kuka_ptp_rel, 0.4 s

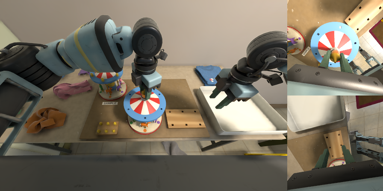R joints 136 65 -105 124 -80 89 -33, 403 -299 213, 0 0 -100, -100 -1 0, 43. L joints 116 12 -79 100 94 -101 -151, 427 -6 232, -1 0 -100, -86 -52 0, 29. Torso joints 431. Base. Head 0 51. Camera 176 0 535, 62 0 -78, 0 -100 0

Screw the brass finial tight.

L: PTP_REL {A1 -0.02, A2 0.12, A3 0.02, A4 0.17, A5 -0.09, A6 0.14, A7 -0.14}
L: GRIP(42.2)
